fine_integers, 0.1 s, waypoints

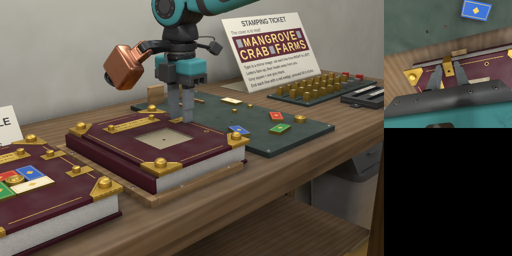R 722 120 46, 0 0 -100, -100 2 0, 30. Base. Camera 78 704 315, 68 -65 -32, -69 -72 -1
72233,11956,4602,22025,-22388,7,3047,0,0,0

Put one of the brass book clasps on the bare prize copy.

72231,11999,5163,22082,-22381,-30,3053,-19,3,-1
